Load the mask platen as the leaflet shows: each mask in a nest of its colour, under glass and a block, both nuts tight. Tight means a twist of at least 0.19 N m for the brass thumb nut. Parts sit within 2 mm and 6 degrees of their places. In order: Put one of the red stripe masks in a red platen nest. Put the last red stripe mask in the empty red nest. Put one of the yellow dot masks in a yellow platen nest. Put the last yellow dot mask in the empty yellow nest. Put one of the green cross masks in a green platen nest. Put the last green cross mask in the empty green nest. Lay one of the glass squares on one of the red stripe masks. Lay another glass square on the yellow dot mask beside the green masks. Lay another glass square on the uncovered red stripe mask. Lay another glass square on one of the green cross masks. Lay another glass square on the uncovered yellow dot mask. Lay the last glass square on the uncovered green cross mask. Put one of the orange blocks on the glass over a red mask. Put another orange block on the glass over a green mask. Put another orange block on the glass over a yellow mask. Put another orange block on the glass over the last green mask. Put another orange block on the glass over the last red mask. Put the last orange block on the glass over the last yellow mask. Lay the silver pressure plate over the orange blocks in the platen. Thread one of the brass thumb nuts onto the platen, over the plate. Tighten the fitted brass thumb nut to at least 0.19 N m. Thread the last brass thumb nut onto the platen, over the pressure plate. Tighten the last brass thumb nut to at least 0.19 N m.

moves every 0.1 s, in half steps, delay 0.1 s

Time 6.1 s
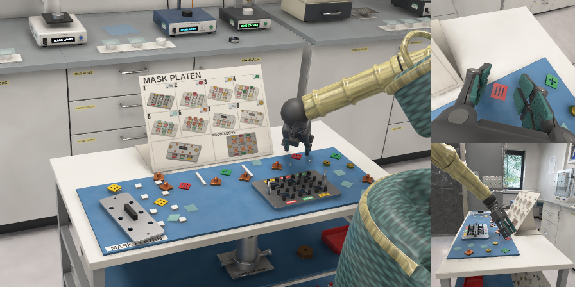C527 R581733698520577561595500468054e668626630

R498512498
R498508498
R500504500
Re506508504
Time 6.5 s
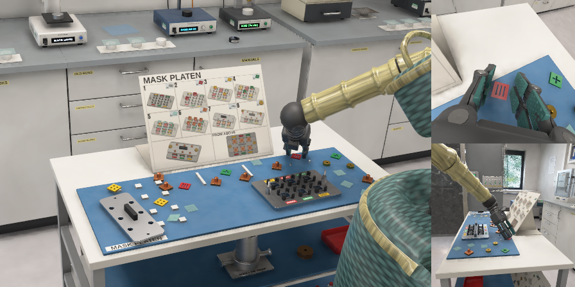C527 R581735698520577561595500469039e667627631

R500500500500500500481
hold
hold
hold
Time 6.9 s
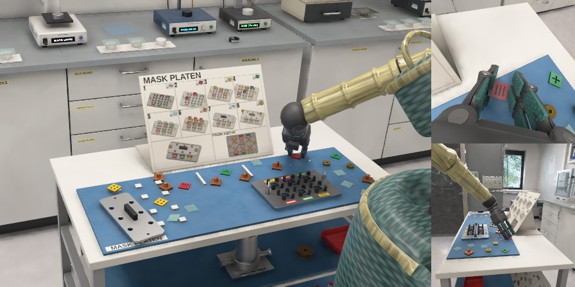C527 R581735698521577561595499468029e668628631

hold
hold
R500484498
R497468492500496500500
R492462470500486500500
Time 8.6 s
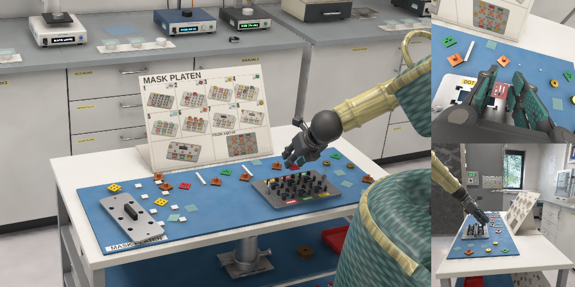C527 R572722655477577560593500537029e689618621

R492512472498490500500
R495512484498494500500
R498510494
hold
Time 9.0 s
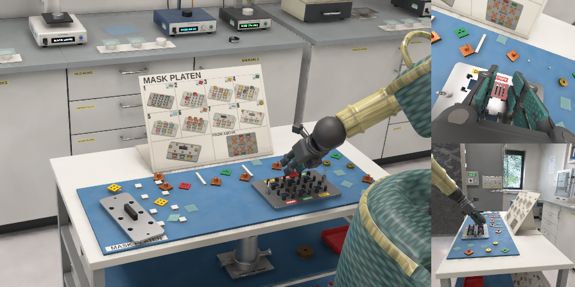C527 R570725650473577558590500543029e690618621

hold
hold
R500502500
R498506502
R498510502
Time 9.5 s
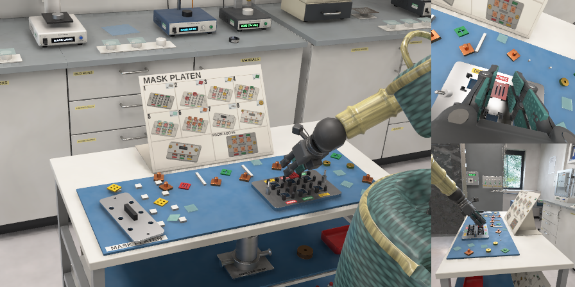C527 R570726650472577558590500543029e690619621

R500512500
R500512500
R500510500
R500510500
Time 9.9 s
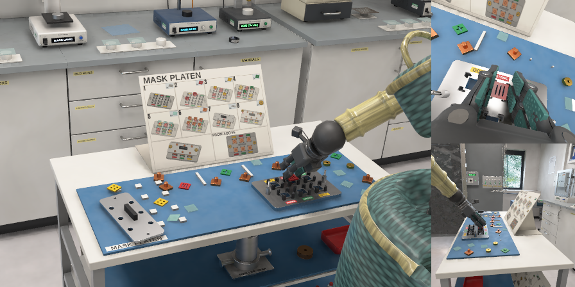C527 R570728651472577558590500543029e689620622

R500508500
R500504500500502500510
R500502500500502500506e502508504
R498500498500500500500
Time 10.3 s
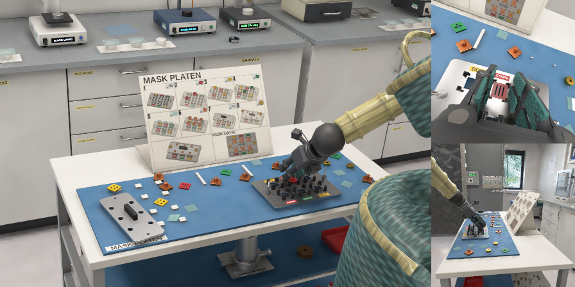C527 R570730651473577558591500542038e688621623

hold
hold
hold
R500500500
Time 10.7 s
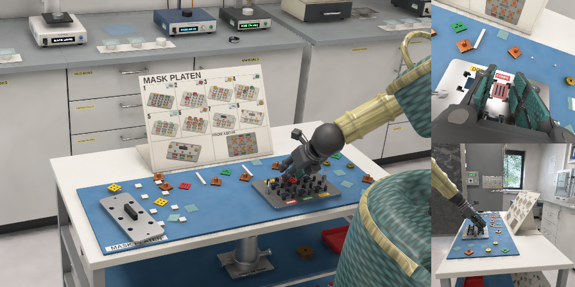C527 R570730651473577558591500542035e688622623

hold
hold
hold
R498482498
R494468498
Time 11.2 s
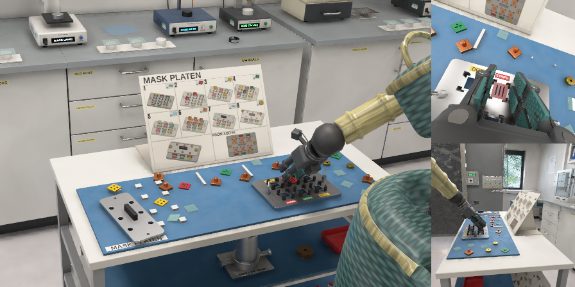C527 R570730651473577558591500542035e689622623

R468466496500506500500
R437476494500514500519e418474508
R413486494500520500500e385478512
R403494493500524500500e368484511
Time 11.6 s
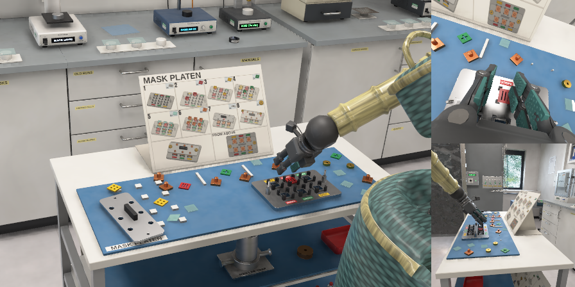C527 R564723650475577559593501538035e681616623

R403496491500524500500e364490507
R403498491500524500500e366494501
R403500493502524500500e369500497
R401502491502524500500e373508493
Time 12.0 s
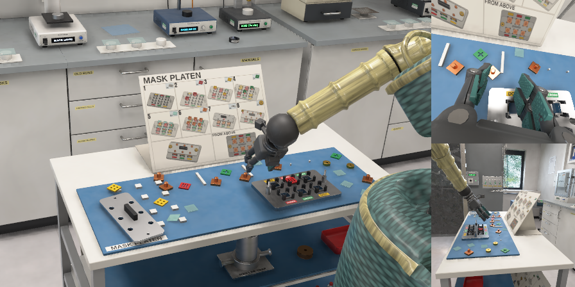C527 R543723648487577562598500520054e652614624

R399504491500524500500e375514488
R401504491500524500500e379518484
R403506491500524502500e383524482
R407508492502524502500e390528481
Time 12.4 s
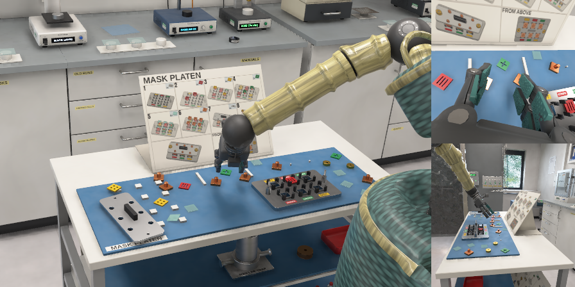C527 R519724646501577564600500499054e618618620

R413510494502522500500e398532479
R423510493500518500500e412532480
R435510492500516502500e429530481
R448510496502512502500e441526484
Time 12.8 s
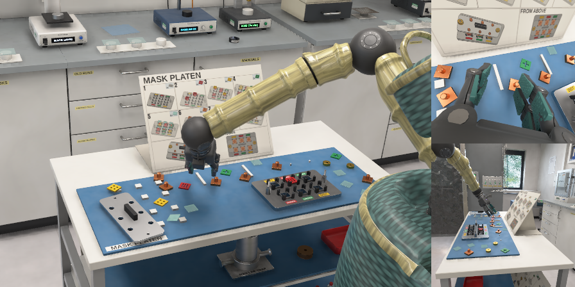C527 R502726644510577563599499485054e602623616

R460512497502508500500
R470512498500506500500
R484510499
R494506498
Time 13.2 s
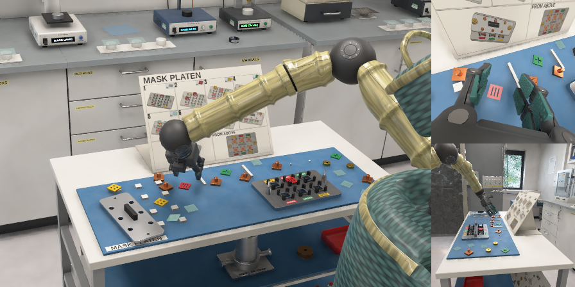C527 R493728643515577562597500477054e592628613

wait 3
R500500500
hold
hold
R500502500
hold
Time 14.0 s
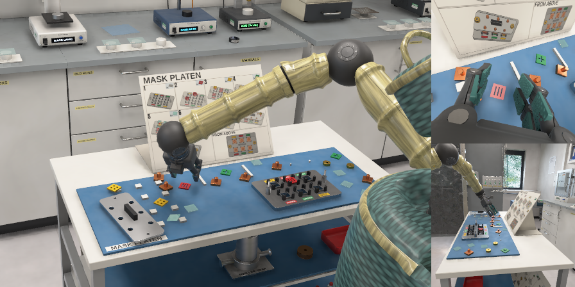C527 R492729643515577562597500477054e591629613

R502500500
hold
R500500500500500500485
R498512500
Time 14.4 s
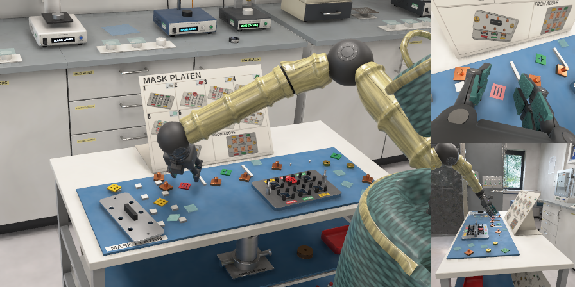C527 R492729643515577562597500477054e591629613

R498524500
R500526500e494518506
R500518500
R500512500
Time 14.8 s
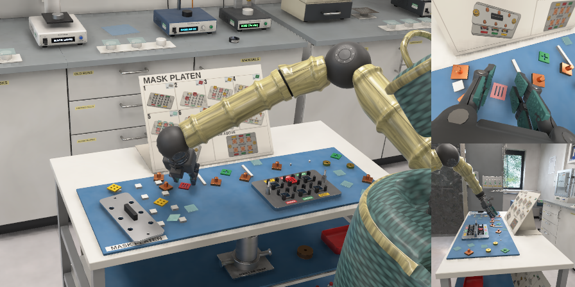C527 R492733644515577562597500477039e590631614

R500506500
hold
R500502500
R500502500500500500481
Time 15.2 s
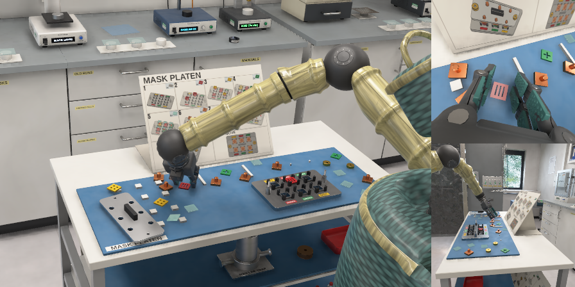C527 R492735644515577562597500477039e589632614

hold
hold
hold
hold
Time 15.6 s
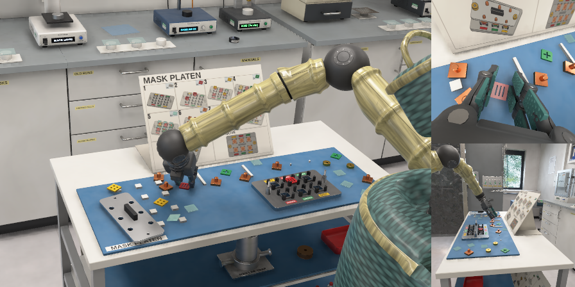C527 R492735644515577562597500477029e589632614

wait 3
R502484498
R508466497
R532456494500492500500e545462507
R559456488500484500500e573452515
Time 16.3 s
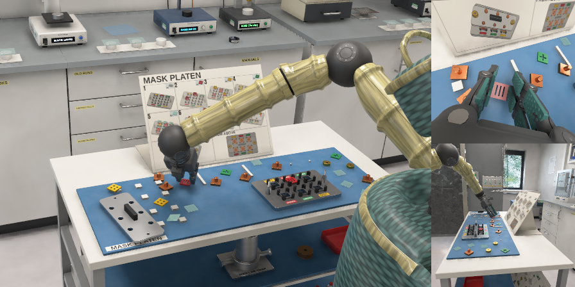C527 R493731643514577563598500478029e590630613

R579456487500478500500e595444518
R589458484500476500500e605444515
R591462482500476500500e611448513
R593466484498476498500e613456510
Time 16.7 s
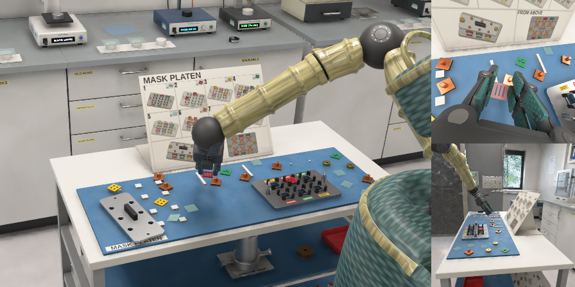C527 R511722640503576565600501495029e610618617

R597470485498476498500e617460508
R601474483500476498500e623468508
R599478481500476498500e625476506
R599482481498476498500e626484501
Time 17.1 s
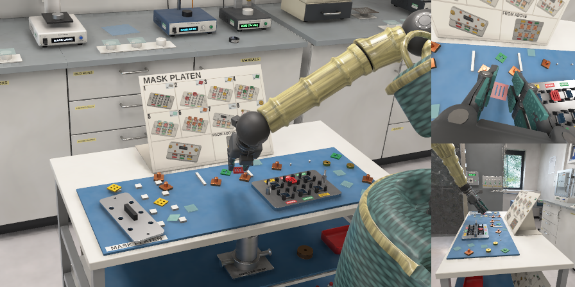C527 R532715637491576564599500514029e635609619

R599490483498476500500e628492497
R599500483500476500500e628504499
R587512484500478500500e612514500
R573524487500482498500e592522502
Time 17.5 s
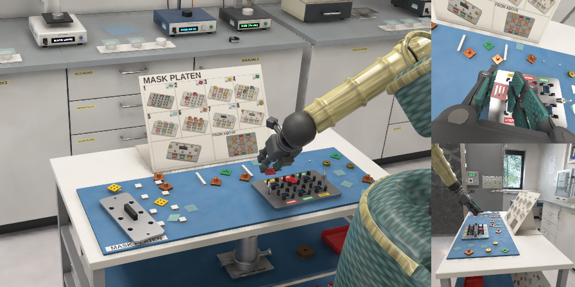C527 R555714633478576561594501533029e669609620

R553536490500484498500e567528508
R536542492500488500500e541530511
R518540497500492500500e517526513
R506532500e501520512
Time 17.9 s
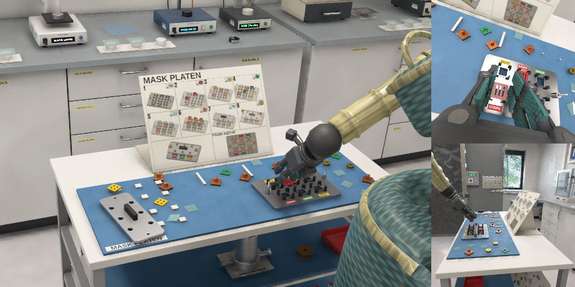C527 R564722631473576559591500542029e679613621

R502520498e497512508
R500510498
R500504500
hold
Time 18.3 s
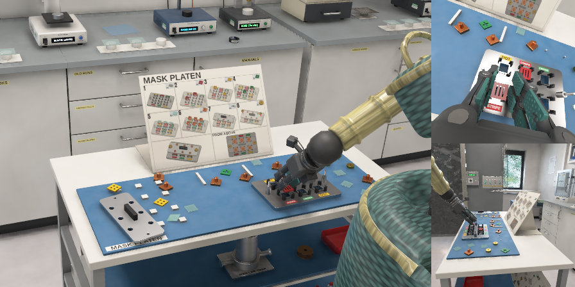C527 R564726631472576558590500543029e679616623

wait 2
R498500498
R498504498
R500508498
R500510500
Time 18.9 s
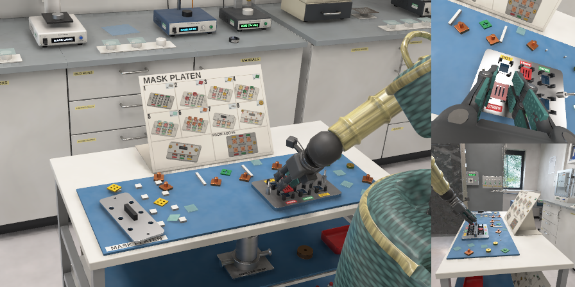C527 R564726631472576558591500543029e678616623

R500510500
R498510498
R500512498
R500508500
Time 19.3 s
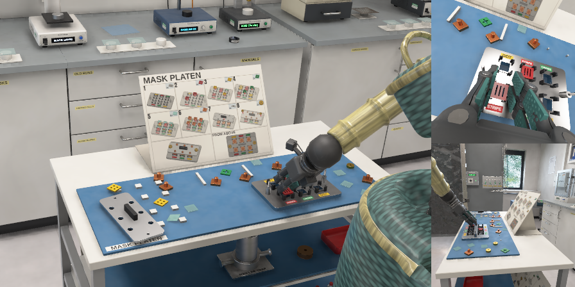C527 R564728631472576558590500543029e677618624

R500504500500500500510
R500500500500500500506
hold
hold
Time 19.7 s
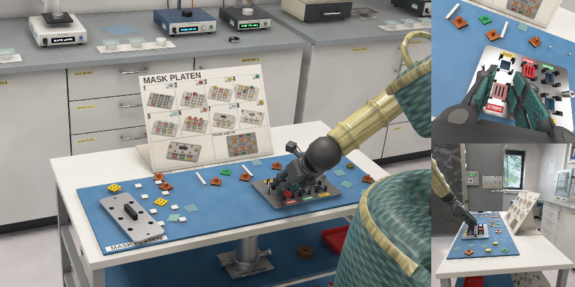C527 R564730631472576558591500543035e677618624

R498500498
hold
hold
hold
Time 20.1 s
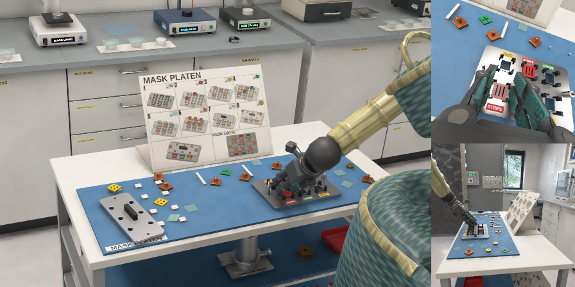C527 R564730631472576558591500543035e676618624

R500482500
R496464498500502500500e509482487
R476454496500510500500e479472487
R452454495500518500519e437464488
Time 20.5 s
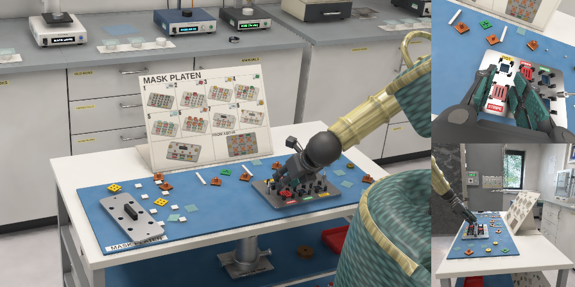C527 R563725631473576559591501541035e678616623

R423462493500524500500e395462491
R407476488500530500500e367472493
R401488487500532500500e353484490
R401498489500532498500e357494488
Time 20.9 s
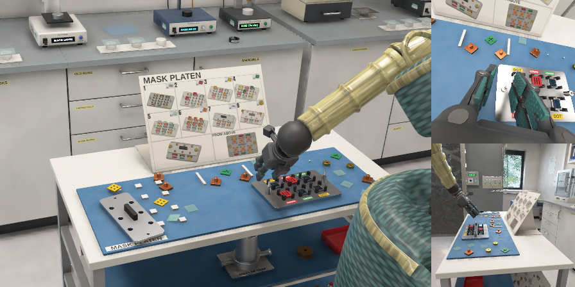C527 R546718629485576563597501523037e657609621

R401500489500532500500e361504485
R401504489500530500500e369512483
R401506489500530500500e370518479
R399508487500530500500e374526474
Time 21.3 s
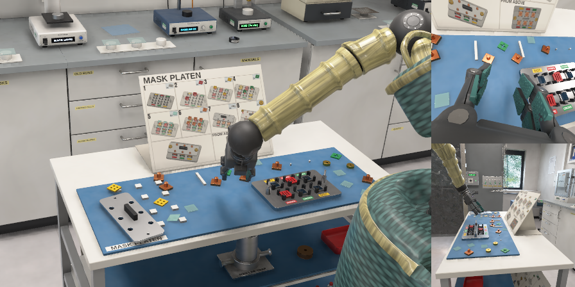C527 R522718626503577564600500496054e620611616

R401512487502532502500e378534472
R401514487502532502500e384540470
R403514489500530500500e388544468
R407518490500530500500e394550467
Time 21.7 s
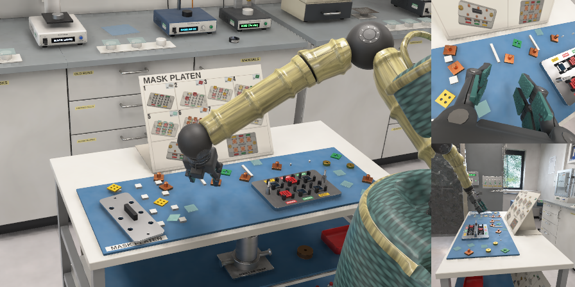C527 R503721623517577562597500475054e600617611

R415520490502528502500e406550466
R423518491502524502500e418550467
R435516492500520500500e432546471
R447518494500516500500e446540476
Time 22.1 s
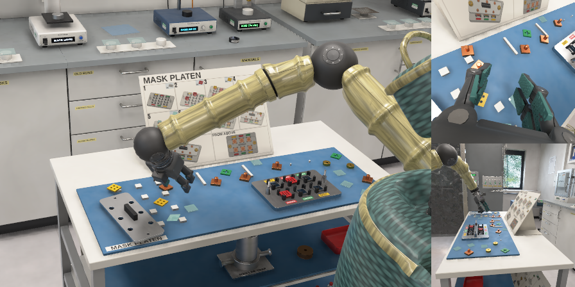C527 R484725621530577556588499453054e575631602

R462516497502510502500e459530481
R472514498502504502500e473522488
R484510499
R494508498
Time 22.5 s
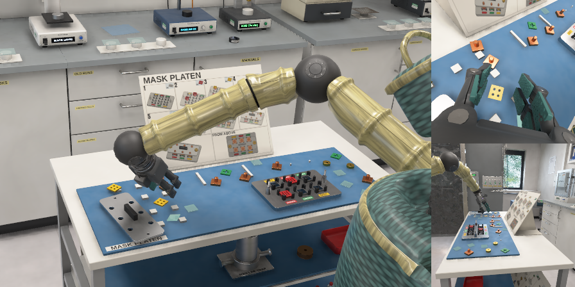C527 R477728620533577555586500449054e569635599

R498504500
R500500500500500500500
hold
hold
R500514500500500500485
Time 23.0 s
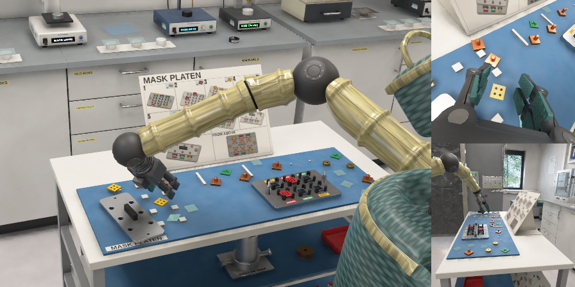C527 R477729620533577555586500449054e568636599

R500526500
R498526500
R500518500
R502512498
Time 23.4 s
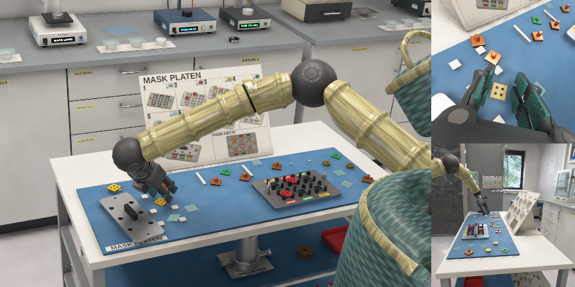C527 R476733620533577555586500449039e567638599

R500508500
hold
R500502500
R502500498500500500481
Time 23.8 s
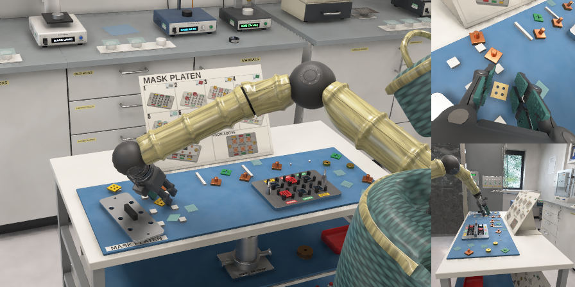C527 R476735620533577555586500449039e566639599

hold
R500502500
hold
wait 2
R504484502e508496505
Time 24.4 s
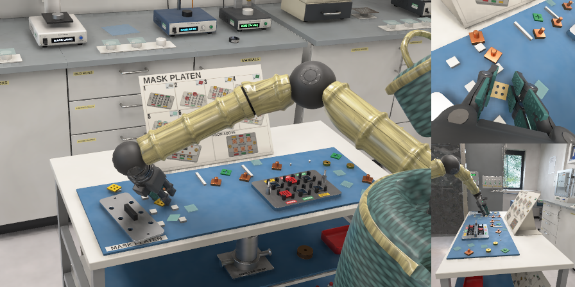C527 R477735620533577555586500449029e567639599

R512468505500502500500e517484507
R539460511500508500500e533468516
R567462516500514500500e550460527
R590464524500520500500e564458534
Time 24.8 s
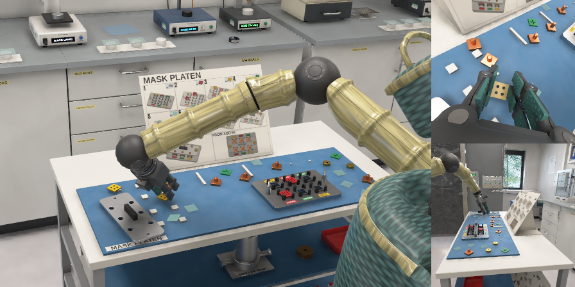C527 R482729622535577554584500446029e574633602

R600470527500522500500e571462535
R602472527498522498500e575462535
R606474529498522498500e577466535
R608476529500524498500e580468533
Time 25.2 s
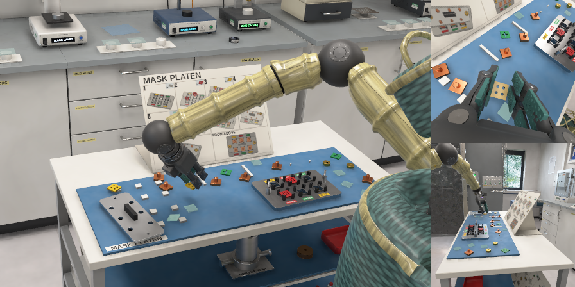C527 R501723627541577549576501436029e586627608

R608480529500524498500e580472531
R608482529500524498500e582474529
R606486529498522500500e584478526
R606490529498522500500e584482524
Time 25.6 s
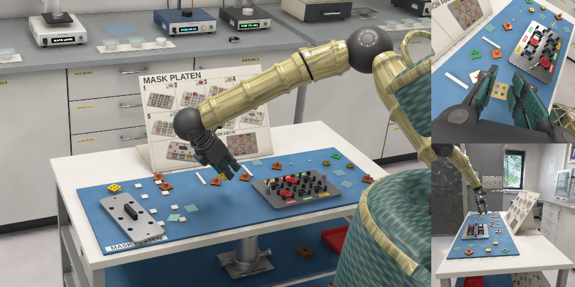C527 R524719634549577542565501424029e604620615

R608494529500524498500e582486523
R598502527500522498500e576492521
R586508524500518498500e565496518
R569516519500516498500e551502517
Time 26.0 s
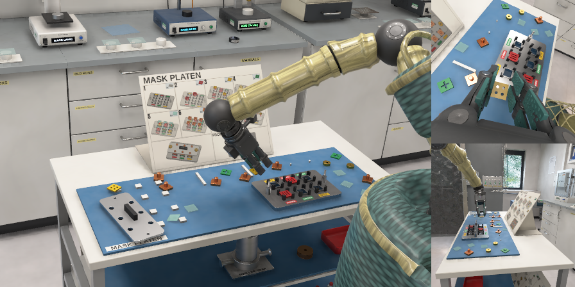C527 R546718640554577533552500414029e622617620

R555522514500512500500e539506513
R535526510500508500500e523510510
R520526505e509514509
R508520501
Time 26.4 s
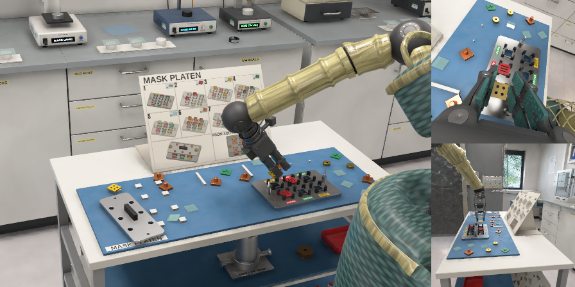C527 R559722644557577528544500410029e630618624

R502512500
hold
hold
hold
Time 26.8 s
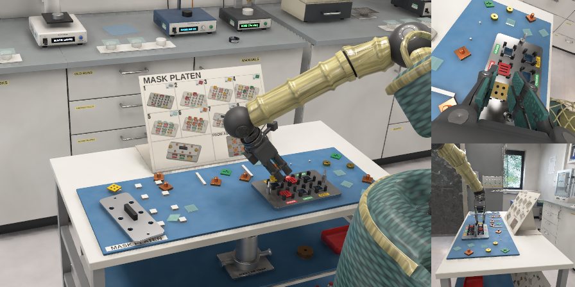C527 R560725644558577528543500410029e630619624

hold
R500502500
R498504500
R498508498500502500500
R498510498
R498510500
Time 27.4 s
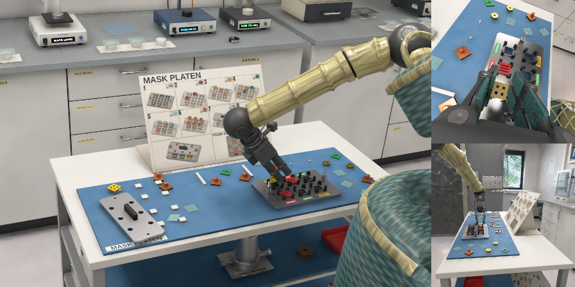C527 R560726644558577528543500410029e630620625

R498510500
R500512500
R500510498
R500506498
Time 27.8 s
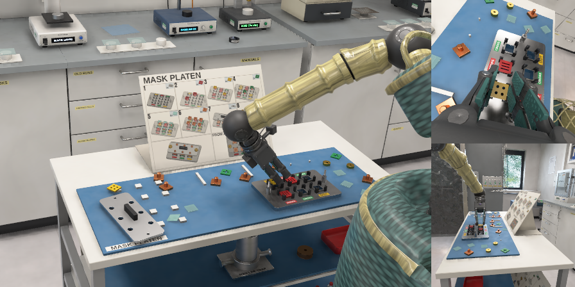C527 R559729644558577528543500410029e629621625

R500502500500500500510
R500500500500500500506
hold
hold
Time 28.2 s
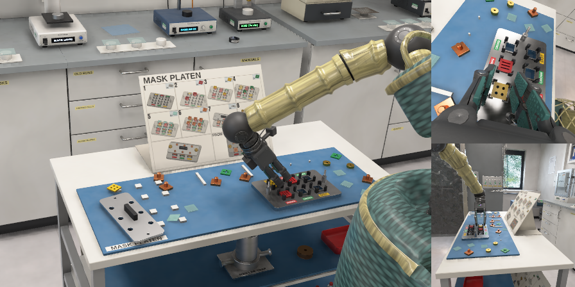C527 R559730644558577528543500410036e629621625

hold
hold
R500482500e508494499
R494464498500496500500e510486493
R472452496500484500500e495478486
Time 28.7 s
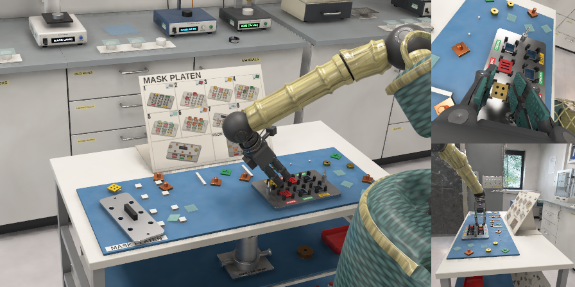C527 R560728644558577528543500410035e629621625

R444452496500470500519e477476480
R416460496500456500500e460480479
R401474493500446500500e450488479
R395482491502444500500e449494481
